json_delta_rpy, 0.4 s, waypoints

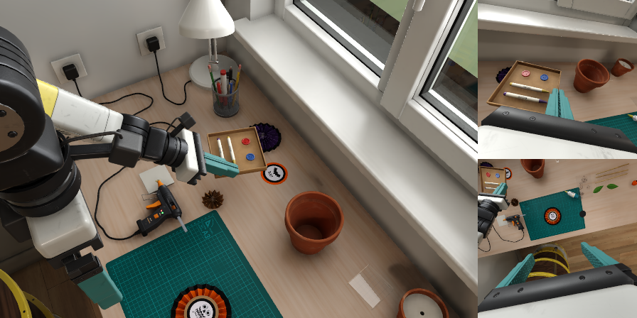R 538 -256 472, 0 0 -100, 0 -100 0, 110. L 844 -38 162, 73 -25 -64, -32 -95 0, 2. Camera 590 -518 923, 30 52 -80, 87 -50 0

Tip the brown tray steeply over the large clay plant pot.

{"right": {"position": {"x": -0.2, "y": 0.5, "z": 0.1}, "rotation": {"roll": -0.1, "pitch": -0.1, "yaw": 0.0}}, "left": {"position": {"x": -18.4, "y": -103.0, "z": 9.1}, "rotation": {"roll": -0.7, "pitch": 0.0, "yaw": -14.9}, "grip": 0.00}}
